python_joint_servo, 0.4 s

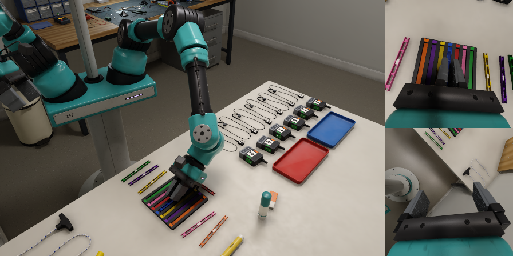R joints -4 2 129 2 23 105, 471 -274 291, 44 35 -83, 88 -37 31, 94. L joints -6 65 68 47 41 74, 763 2 30, 19 -76 -62, -97 -24 0, 9. Camera 1256 -228 698, -68 40 -61, 52 86 -1
right.servo_j([-0.064, 0.043, 2.249, 0.042, 0.393, 1.837])
right.gripper.move(0.094)
left.servo_j([-0.113, 1.136, 1.180, 0.815, 0.724, 1.286])
left.gripper.move(0.009)

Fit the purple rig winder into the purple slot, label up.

left.servo_j([-0.119, 1.120, 1.190, 0.811, 0.725, 1.297])
left.gripper.move(0.023)
